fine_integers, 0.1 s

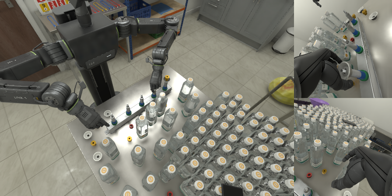R 506 -201 256, -4 34 -94, 99 12 0, 38, tips 12 5 105, 13 74 106, 6 36 62, -8 34 55, -18 33 50. L 451 158 140, 15 9 -98, -50 87 0, 29, tips 13 -11 104, 12 -66 105, 6 -37 54, -8 -34 49, -18 -33 44. Base. Camera 831 -242 823, -43 38 -82, 64 77 3
50598,-20080,25559,-18965,-21502,-3332,3766,1236,489,10481,1273,7399,10551,559,3630,6178,-842,3416,5546,-1812,3299,4985,45058,15767,14004,-7617,28731,707,2856,1266,-1073,10388,1228,-6632,10487,570,-3746,5416,-796,-3400,4850,-1826,-3337,4420,0,0,0

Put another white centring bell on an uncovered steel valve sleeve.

52662,-27788,23563,-19491,-21689,-2732,3758,1244,487,10482,1276,7420,10550,559,3591,6134,-855,3403,5487,-1790,3302,4991,45224,15680,16645,-7767,28781,659,3651,1269,-509,10480,1231,-7190,10480,570,-3646,6016,-796,-3400,5250,-1726,-3237,4920,0,-14,-3
